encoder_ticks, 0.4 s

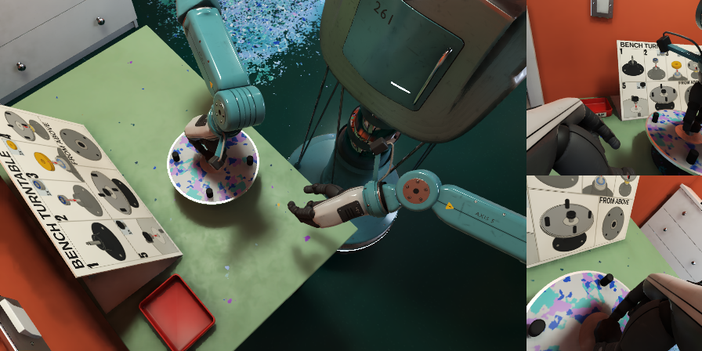R joints 66 24 -85 94 49 -105 145, 451 -144 116, -5 20 -98, 23 -95 -21, 17, tips 16 25 124, 15 69 125, 7 45 63. L joints 53 52 -93 124 -4 -40 126, 390 59 152, 3 -71 -71, -100 -4 0, 17, tips 16 -25 124, 15 -70 126, 7 -44 74. Torso joints 364. Base. Camera 666 201 899, -31 -28 -91, -73 68 4
2797,2325,1080,3120,2604,849,3699,17,16,25,124,15,69,125,7,45,63,2652,2637,990,3460,2001,1599,3486,17,16,-25,124,15,-70,126,7,-44,74,364,0,0,2048

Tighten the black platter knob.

2787,2311,1098,3093,2622,827,3766,21,16,22,125,15,72,125,7,45,63,2651,2636,990,3458,1999,1600,3487,17,16,-25,124,15,-69,126,7,-43,74,365,0,0,2048
